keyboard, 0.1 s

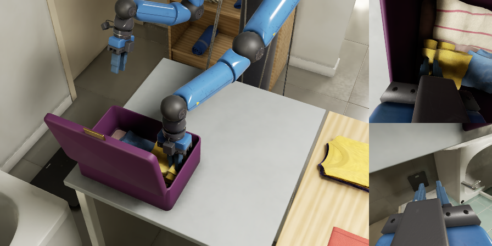R -247 1133 1308, -19 93 -32, -46 -37 -80, 30. L -33 1177 904, 0 99 -12, -89 5 45, 12. Base. Camera 1225, 0 74 67, 100 0 0

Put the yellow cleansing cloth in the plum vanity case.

L> d1 f1 s1 x4
